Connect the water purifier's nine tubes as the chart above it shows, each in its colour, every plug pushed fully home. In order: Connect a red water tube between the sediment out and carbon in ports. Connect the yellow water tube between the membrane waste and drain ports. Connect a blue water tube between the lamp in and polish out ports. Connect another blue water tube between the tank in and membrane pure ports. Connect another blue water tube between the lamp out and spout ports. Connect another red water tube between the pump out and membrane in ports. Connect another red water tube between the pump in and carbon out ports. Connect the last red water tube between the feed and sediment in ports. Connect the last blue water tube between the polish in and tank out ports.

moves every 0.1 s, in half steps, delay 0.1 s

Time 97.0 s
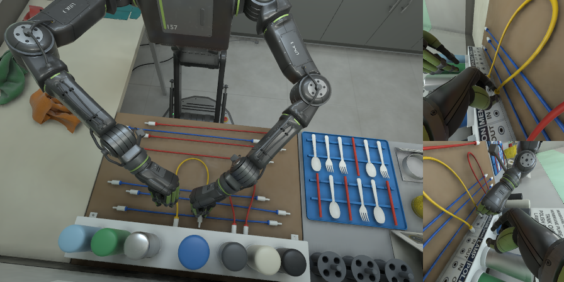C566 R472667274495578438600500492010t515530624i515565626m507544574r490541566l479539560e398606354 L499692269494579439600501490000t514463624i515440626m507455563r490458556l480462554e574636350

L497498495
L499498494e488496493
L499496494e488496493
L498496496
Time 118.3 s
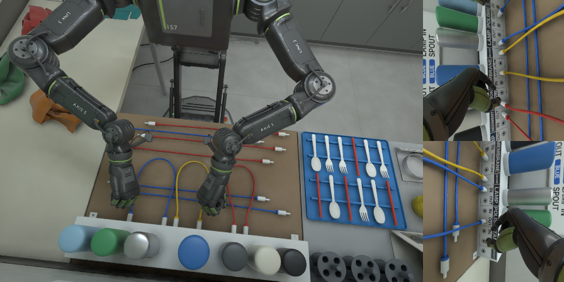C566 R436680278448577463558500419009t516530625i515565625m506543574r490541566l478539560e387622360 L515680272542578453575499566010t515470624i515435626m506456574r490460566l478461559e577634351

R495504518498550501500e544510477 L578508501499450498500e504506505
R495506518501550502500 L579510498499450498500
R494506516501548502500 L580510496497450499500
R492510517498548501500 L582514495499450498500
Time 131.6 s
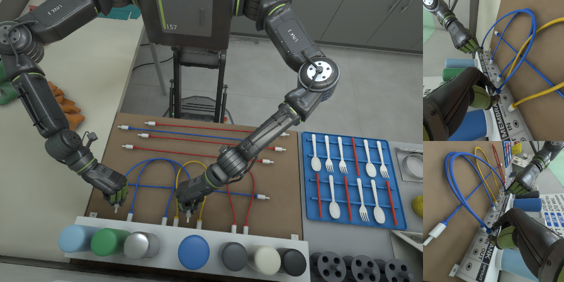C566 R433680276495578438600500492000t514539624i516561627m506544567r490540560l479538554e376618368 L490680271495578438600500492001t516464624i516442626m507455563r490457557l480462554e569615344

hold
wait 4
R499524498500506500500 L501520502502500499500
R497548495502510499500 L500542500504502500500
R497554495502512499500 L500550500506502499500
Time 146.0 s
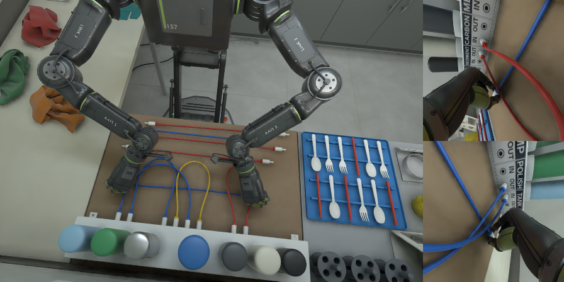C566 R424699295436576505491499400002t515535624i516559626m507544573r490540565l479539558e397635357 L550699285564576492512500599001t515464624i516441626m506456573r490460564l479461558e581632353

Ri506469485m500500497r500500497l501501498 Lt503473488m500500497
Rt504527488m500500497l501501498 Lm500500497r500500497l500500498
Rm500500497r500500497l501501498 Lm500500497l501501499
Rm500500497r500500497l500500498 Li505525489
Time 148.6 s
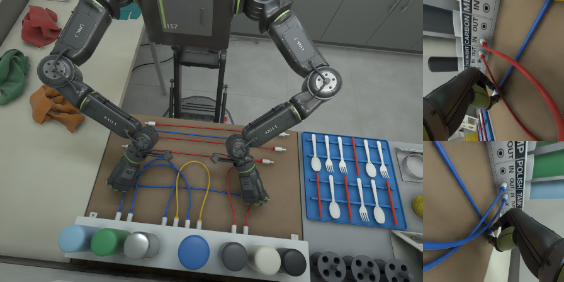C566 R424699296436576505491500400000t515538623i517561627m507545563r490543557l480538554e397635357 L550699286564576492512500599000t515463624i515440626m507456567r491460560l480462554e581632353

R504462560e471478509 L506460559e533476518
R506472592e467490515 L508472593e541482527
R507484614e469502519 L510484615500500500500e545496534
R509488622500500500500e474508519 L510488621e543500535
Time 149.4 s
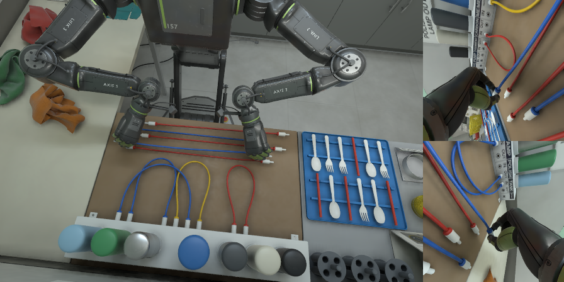C566 R427686331436577500499500400000t515539623i517561627m507545563r490543557l480538554e385631363 L551686321563577488519500598000t515463624i515440626m507456567r491460560l480462554e597627365

R493444481503450501500e445440533 L471444480501550502500
R491440471502448499500 L463442469501550502500
R487438464502448499500 L451438466501550502500
R485434458500448500500 L436434464501550502500
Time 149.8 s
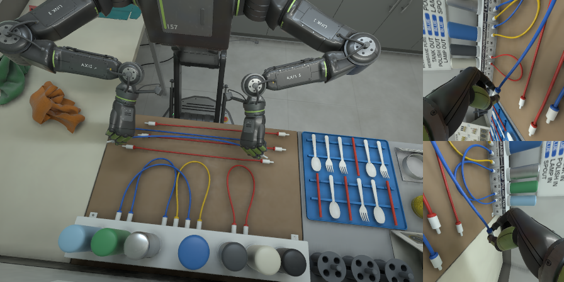C566 R426674326440577478536501407000t515539623i517562627m507545563r490543557l480538554e374620370 L544674316554577467553499585000t515463624i515440626m507456567r491460560l480462554e603620371

R483438455499450498500 L421438460500548500500
R480442452501452497500 L407442457500548500500
R478450453501454497500 L398450462499544503500e458466453
R480458457499458498500 L393458466499540503500
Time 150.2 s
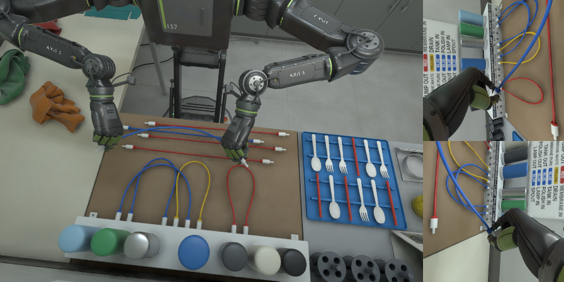C566 R423663316451577460564502423000t515539623i517562627m507545563r490543557l480538554e363611384 L529662307541577452577498564000t515463624i515440626m507456567r491460560l480462554e600614367

R481466460500462500500 L391466470501538502500
R482472462502464499500 L390474472501536502500
R481478465501464497500 L390478472499534503500
R481484465499462498500 L388482473499536503500e425484453
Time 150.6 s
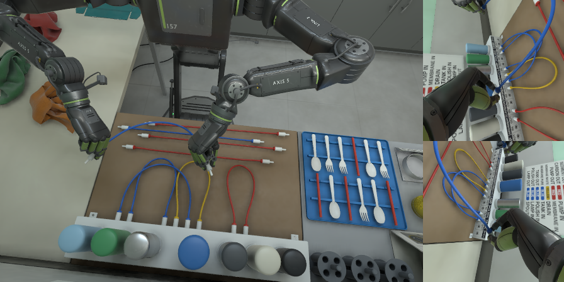C566 R420654305467578447586501449000t515539623i517562627m507545563r490543557l480538554e359607391 L501654298523578442593499536000t515463624i515440626m507456567r491460560l480462554e587608355

R481490465500460500500 L390488472501538502500
R482494462500460500500 L393496471501540502500
R483510455500460500500 L398510462499540503500
R485528445500462500500 L406530451499536503500
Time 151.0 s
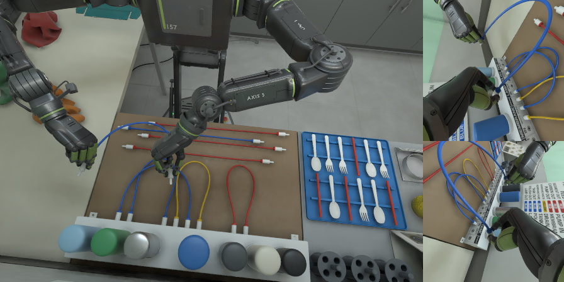C566 R416653296485578440597500476000t515539623i517562627m507545563r490543557l480538554e359606392 L475652291505579438600499507000t515463624i515440626m507456567r491460560l480462554e570606345

R491556438500474500500e530540442 L433560441499524503500
R497582437500488500500e534544440 L464584437
R500588449e534550451 L489590448
R502578466e528550465 L501582464
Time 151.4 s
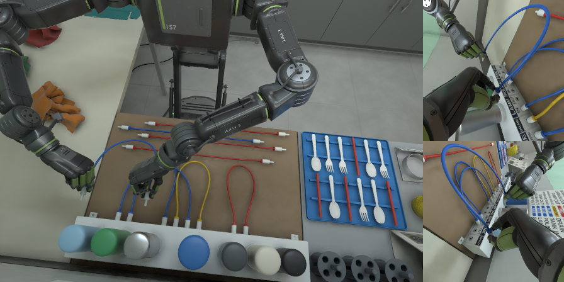C566 R413668282495579439600500491000t515539623i517562627m507545563r490543557l480538554e364614381 L462667277496579438600500493000t515463624i515440626m507456567r491460560l480462554e554613340

R502556481e522538476 L503562479
R501542493e517532483 L503546492
R500518496e511516490 L501518497
Re506508493
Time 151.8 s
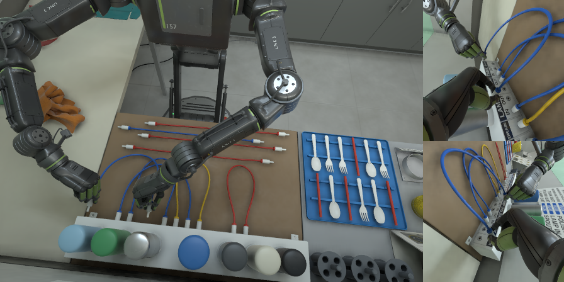C566 R413680278495579438600500491000t515539623i517562627m507545563r490543557l480538554e369622376 L461679273495578438600500493000t514463624i515440626m507456567r491460560l480462554e549621339

hold
hold
L504496503
hold
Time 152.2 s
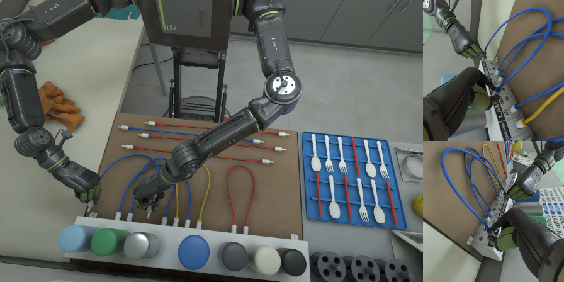C566 R413680277494578438600500491000t515539623i517562627m507545563r490543557l480538554e369623376 L461679273495578438600500493000t514463624i515440626m507456567r491460560l480462554e549623339

R504498503 L504500503
R505498502 L506500504
L506500504
hold
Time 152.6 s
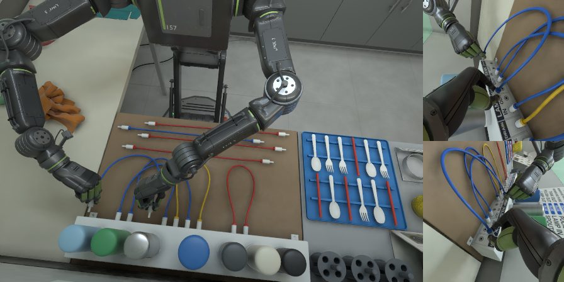C566 R413680277495578438600500491000t515539623i517562627m507545563r490543557l480538554e369623376 L462680272496578438600500493000t514463624i515440626m507456567r491460560l480462554e549623339

R504496503
hold
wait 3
R501502502 L502502504
R501522502 L502522499503500501500
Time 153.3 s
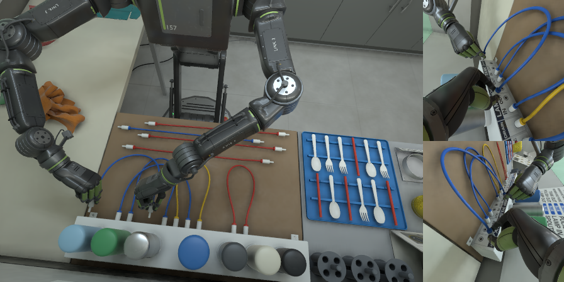C566 R414680277494578438600500491000t515539623i517562627m507545563r490543557l480538554e369623376 L462680272496578438600500493000t514463624i515440626m507456567r491460560l480462554e549623339

R500544500 L503544496506500499500
R500552500497500499500 L503550496506498499500
R498544501 L502544495504498500500
R501528497e514518491 L502528495
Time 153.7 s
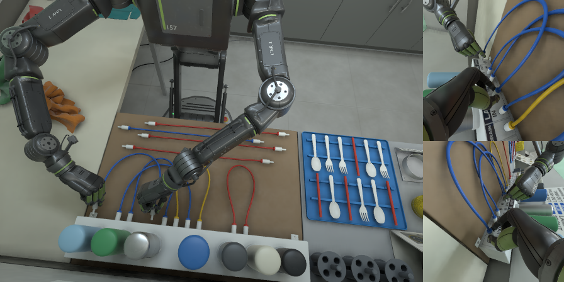C566 R413690277495578437600500491000t515539623i517562627m507545563r490543557l480538554e370628375 L462690271496581441600500493000t514463624i515440626m507456567r491460560l480462554e547628340

R501512493 L503512492500500500500
R502500490 L500500491
R503498492 L501500493
R501498493 L501496493
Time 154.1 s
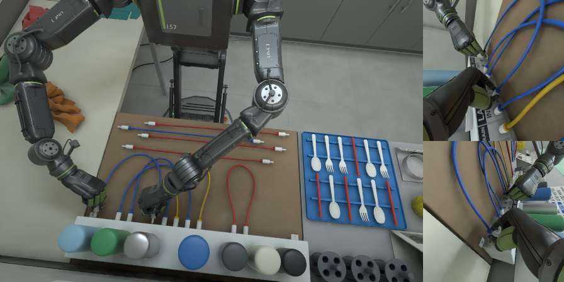C566 R413692275495578437600500491000t515539623i517562627m507545563r490543557l480538554e372631374 L462693269496581442600500493000t514463624i515440626m507456567r491460560l480462554e544632340

R501498493 L502496495
R500496496 L500496496
R503496496 L501496497
R502496499 L502496499
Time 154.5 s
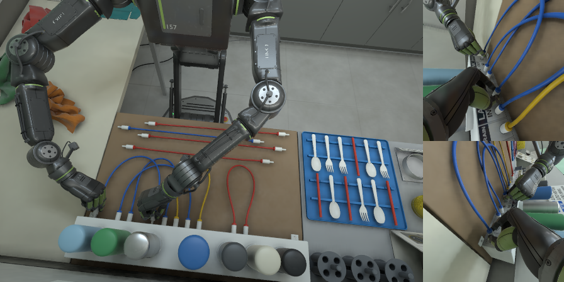C566 R412693273495578437600500491000t515539623i517562627m507545563r490543557l480538554e374632372 L462693267496582442600500493000t514463624i515440626m507456567r491460560l480462554e542633340

R502496499
hold
hold
R495496494501492502500 L506498495498508501500
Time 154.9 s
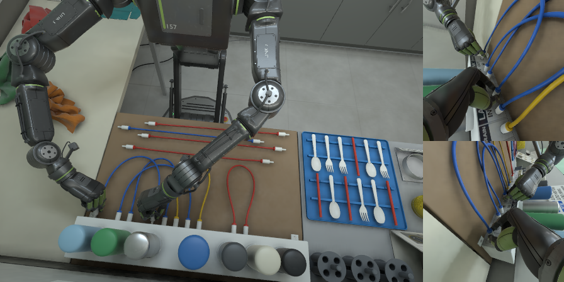C566 R412693273495578437600500491000t515539623i517562627m507545563r490543557l480538554e374632372 L462693267496581442600500493000t515463624i515440626m507456567r491460560l480462554e541633340

R491496486501486502500 L511498486494514501500
R492496484500486500500 L511498481494516501500
R493494481500486500500 L509496478496514500500
R492494479498486501500 L509494478497512499500
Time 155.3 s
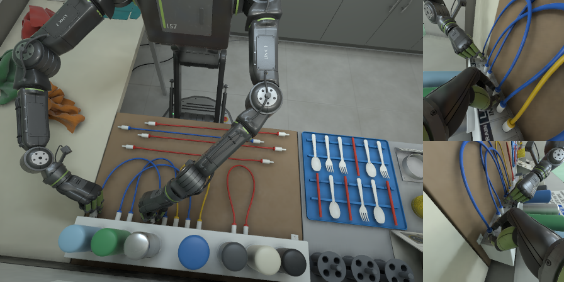C566 R411692271501578438600500501000t516540622i518563628m507545563r490543557l480538554e378634369 L462693266490580441599500483000t516463624i515440626m507456567r491460560l480462554e540636341

R493494477498488501500 L508494474497510499500
R495496476 L508496470498506501500
R498496477 L509496472
R497496479 L507498477
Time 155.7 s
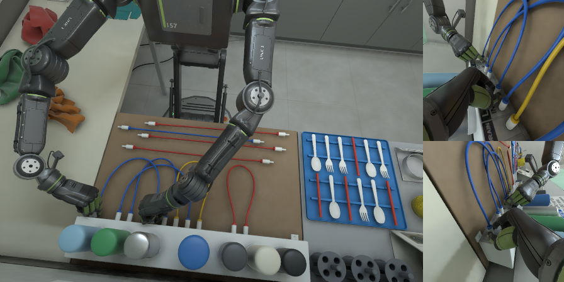C566 R411692269506578438600500509000t521544621i517565628m507545563r490543557l480538554e384635365 L462692264485580442597500476000t522461623i515439626m507456567r491460560l480462554e535638342

L507498481
hold
hold
R500496496498500501500t499510496i501485496l500500501 L506498495498498501500t498488495i503514495l499500500
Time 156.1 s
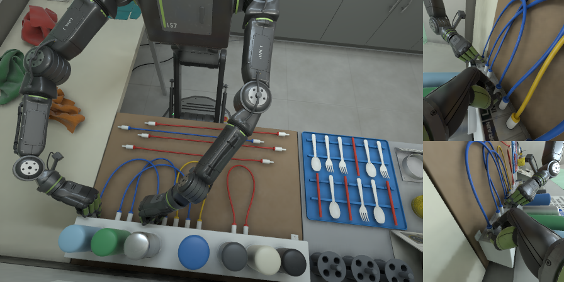C566 R411692268506578438600500509000t521544621i517566628m507545563r490543557l480538554e386635364 L462692263485581443597500475000t522460623i515438626m507456567r491460560l480462554e533638342

R502498504500500500500t499500500i500499500l500500501 L504498505500500500500t500499500i500500501l500500501
R503498505t500498500i500502500l501500500 L503498507t500502500i500498500l501500500
R503494505t500496500i500503499l501500500 L501494506t500504500i499497499l501500500
R502474510t498491501i499505498m500499503r500499502l500500501 L502474508t498507500i499497498m500500502r500500502l500500501
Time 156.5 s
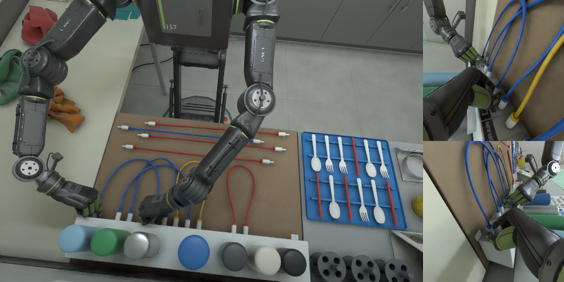C566 R411692268506579438600500510000t521542621i517568628m507545563r490543557l480538554e384635365 L462693263485581443597500475002t522462623i515436627m507456567r491460560l480462554e536638342

R502452514t496487503i499501498m500499507r500498503l500500503 L508452516t495508501i500498499e529470491
R499436531500504500500t495491503i498497499m500498507r500499503e457462522 L521438535500496500500t495506501i500500499m500499503l500500502
R500436547500508500500i498495499m499500506r500499506e444456540 L533436551500492500500t496503501i500502500m500500502r499500502l500500502
R500454547498516501500i499495499m499500505l500500501 L534454553499480498500m500500502
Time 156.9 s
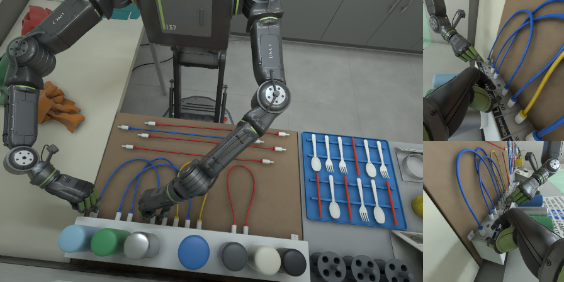C566 R410682272505579438600500507011t517530624i516568626m507543570r490541560l479538557e377630369 L465683268487580442597500477010t517470624i515434625m507456570r491460562l479462556e544632340

R502472537498524501500t499500500m500500502r500499505l500500501 L528476545500470500500t498500500m500500502r500500502l500500502
R502484532500530500500m500500502 L523490540503466501500m500500502r500500502e532466503
R501488530500534500500l500501501 L525490539502462499500m499500502r500500502e529490506
R502488532500536500500 L525490539502460499500r500500502l500499501
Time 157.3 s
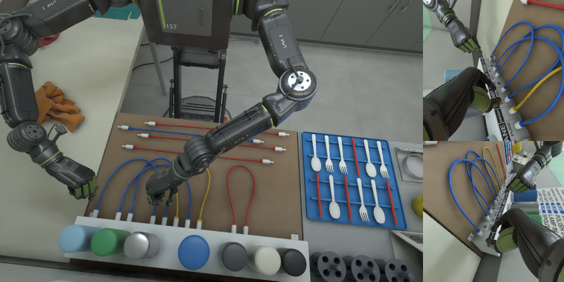C566 R410677280494578438600501491009t516530624i515565625m506543573r490540565l479538558e367622379 L470678276498580440600499495010t515470624i515435626m507456572r490460564l479462558e558621341

R504488531500532500500l500501501e489442514 L525488535500462500500m500500502e510508502
R503488530499528498500l500500501e493448510 L523488531497466499500l500499501e511510504
R503490530500528500500m500500501l500500501e495470509 L524490528497468499500
R502492532500528500500e490498516 L526492532500466500500
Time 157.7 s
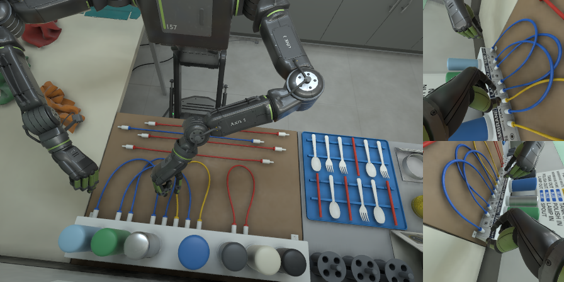C566 R409675287478578441594500465009t515530624i515565625m506543573r490540566l479539559e363610383 L477675284517579442597499526010t515470624i515435626m506456574r490460566l479461559e562622342

R502492532500532500500 L528492536499464498500
R501490535500534500500 L532492540499462498500
R499488540498538501500 L538490548499458498500
R497488546498542501500 L546488551499452498500
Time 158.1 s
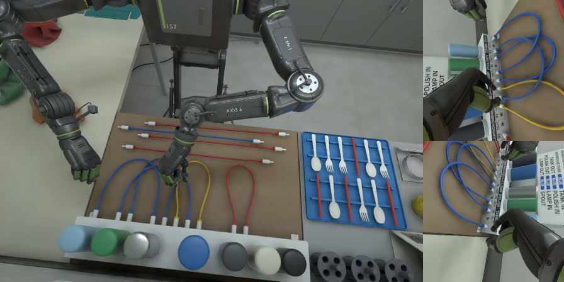C566 R408674294464578449583501444009t515530624i515565625m506543574r490540566l479539559e360612387 L483674292533579448586499552010t515470624i515435626m507456574r490460566l479461560e563625343

R499486549498544501500 L548488555498450496500
R497486550498544501500 L550490558498450496500e484498494
R497488550498544501500e504502494 L552492559499450498500e484494494
R496490553500544500500e507498488 L552490559501450497500e482500495
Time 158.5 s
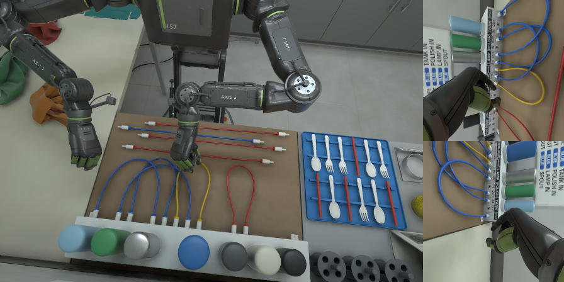C566 R406672305449577462560500420009t515530624i515565625m506543574r490540566l479539559e359616390 L494672305550578462561500579010t515470624i515435626m507456574r490460566l479461560e562626342

R497490554500542500500 L553492561500450496500e480498494
R497492554501542502500 L553494561500450496500e481480491
R495494555501544502500 L554494563501452497500e477436489
R496496557501542502500 L559496565501452497500
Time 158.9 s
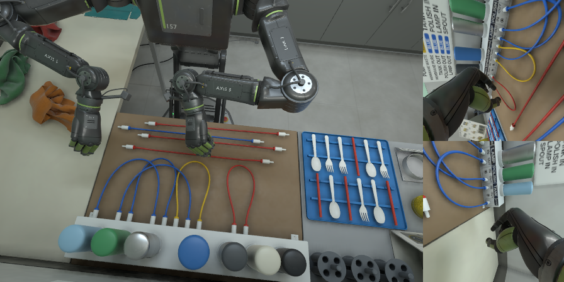C566 R405670318440577479532499405009t515530624i515565625m506543574r490540566l479539559e360616388 L506670319560578482528500596010t515470624i515435626m507456574r490460566l479461560e559624341

R494500567501538502500e511500481 L570498573500454496500e480394496
R493504574501532502500e505498491 L571504581502462495500e485406501
R493508570503518501500 L567506577503476496500e496436506
R494514558503506501500 L556514567e501458506
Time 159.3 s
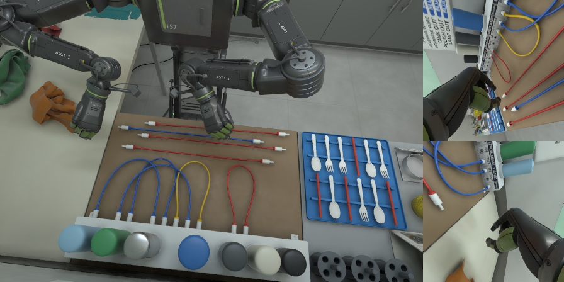C566 R402670332436577495506498400009t515530624i515565625m506543574r490540566l479539559e362617385 L519671335564577499500501600010t515470624i515435626m507456574r490460566l479461560e555605340

R497516541 L541516549e495468504
R499514527 L526512532e490476502
R500508513 L514506516e492486502
hold
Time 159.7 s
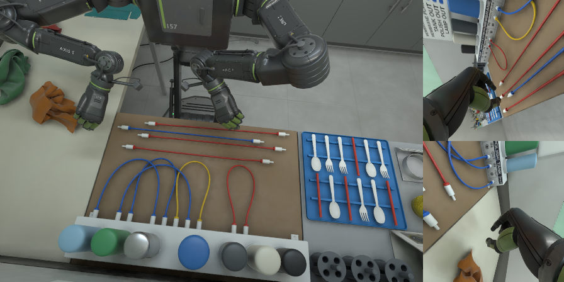C566 R401674340436577496505499400009t515530624i515565625m506543574r490540566l479539559e360619388 L527674344564577501498501600010t515470624i515435626m507456574r490460566l479461560e554598342

hold
hold
hold
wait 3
B500501500
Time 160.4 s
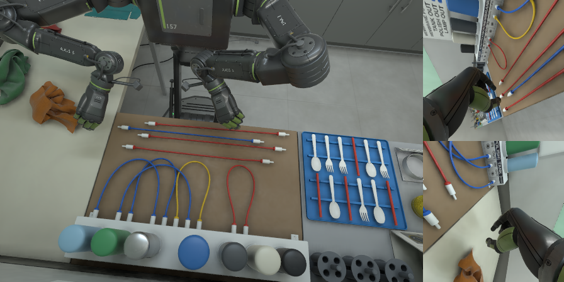C566 R401674340436577496505500400009t515530624i515565625m506543574r490540566l479539559e360619388 L527674344564576501498500600010t515470624i515435626m507456574r490460566l479461560e554597342

B498508498
B495520495
B492533492
B490544489
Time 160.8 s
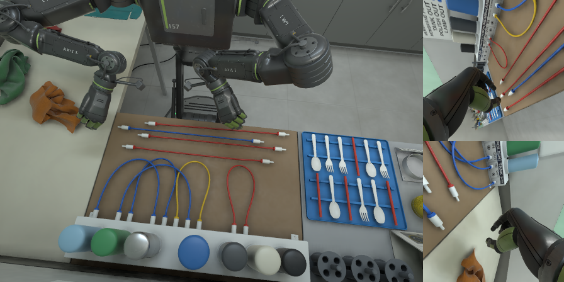C566 R405674342436577497504500400009t515530624i515565625m506543574r490540566l479539559e364619389 L530674344565576501499500600010t515470624i515435626m507456574r490460566l479461560e558597342

B488553487
B487557486
B487558486
B488556486
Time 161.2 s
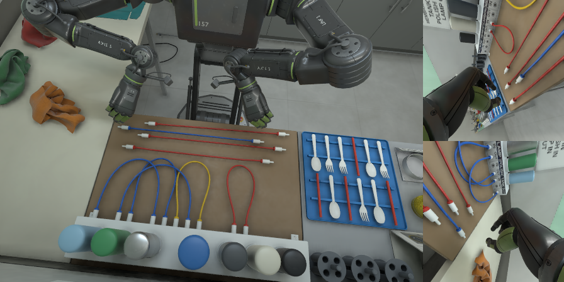C566 R427673348435576499501500400009t515530624i515565625m506543574r490540566l479539559e385619396 L553674346564577498503500600010t515470624i515435626m507456574r490460566l479461560e577597342

B489550487
B490541490
B492531493
B496518496
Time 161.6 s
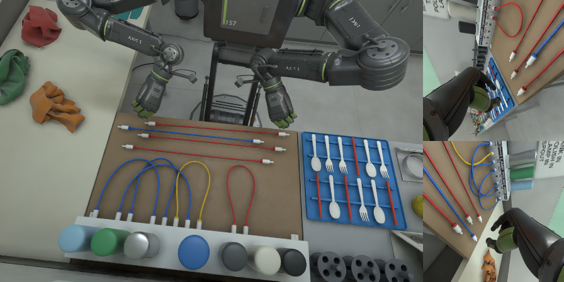C566 R445674353435576502497500400009t515530624i515565625m506543574r490540566l479539559e405619404 L570674346564577496506500600010t515470624i515435626m507456574r490460566l479461560e595597342

hold
hold
hold
hold
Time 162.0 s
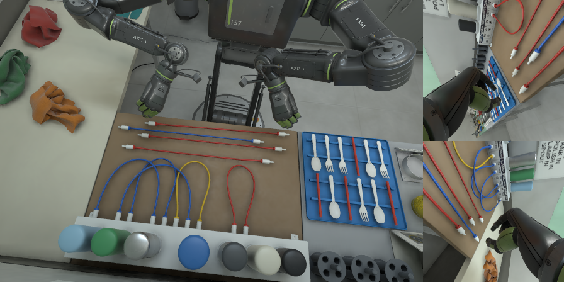C566 R447674354436577502497500400009t515530624i515565625m506543574r490540566l479539559e410619406 L572674346564577496507500600010t515470624i515435626m507456574r490460566l479461560e599597341

R509494505500500500500
hold
hold
hold
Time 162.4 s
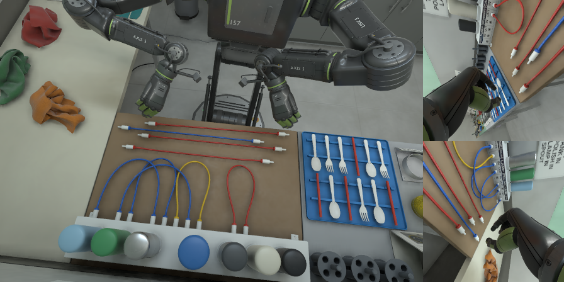C566 R447674354436577502496500400009t515530624i515565625m506543574r490540566l479539559e410619405 L572674347564577496507500600010t515470624i515435626m507456574r490460566l479461560e599597341

hold
R501510493 L497510499e487494500
R503522483 L498524496e471490500
R504538485 L502538499
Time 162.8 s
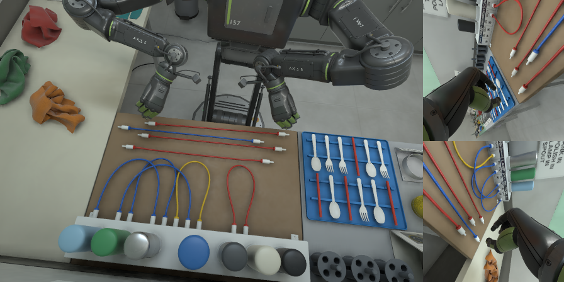C566 R447675353436577502496500400009t515530624i515565625m506543574r490540566l479539559e410619405 L572675346564576496507500600010t515470624i515435626m507456574r490460566l479461560e598596341

R505550496 L505548502
R505552511 L506552504
R507548519 L505548502
R504536514 L504538503
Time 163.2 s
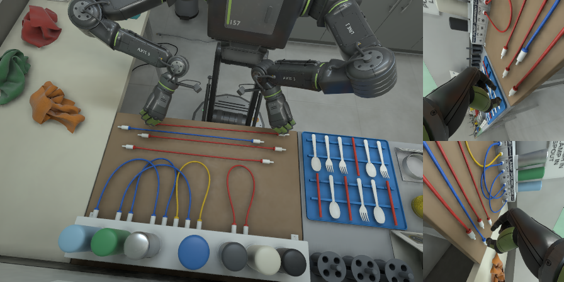C566 R447686352436577503496500400009t515530624i515565625m506543574r490540566l479539559e412624403 L572686346564576496507500600010t515470624i515435626m507456574r490460566l479461560e594602340

R503524505500502500500 L502526504
R503512501 L501512502
R503502501 L503502501
hold
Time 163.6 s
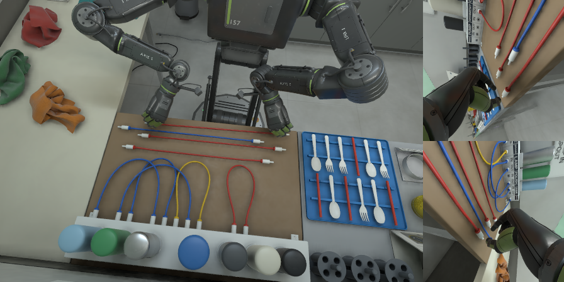C566 R447692353436577503495500400009t515530624i515565625m506543574r490540566l479539559e412628402 L572691346564576496507500600010t515470624i515435626m507456574r490460566l479461560e592607339

hold
R505506506 L501508502
R510516507500502500500 L500516500500498500500e493510499
R510518507500504500500e508508485 L502516499e493508499
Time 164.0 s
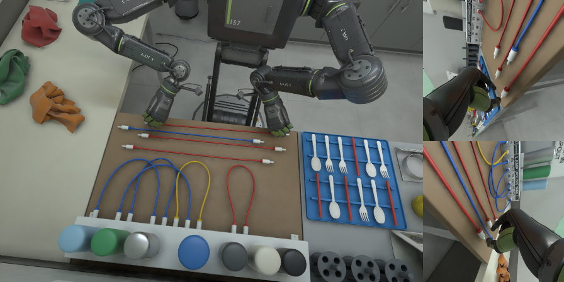C566 R448692354436577503495500400009t515530624i515565625m506543574r490540566l479539559e413628402 L572692346564576496507500600010t515470624i515435626m507456574r490460566l479461560e592608339

R507514506 L502514499e495504498
R506514504 L500516500e495508498
R504518503 L501520502
R502518504 L502518504
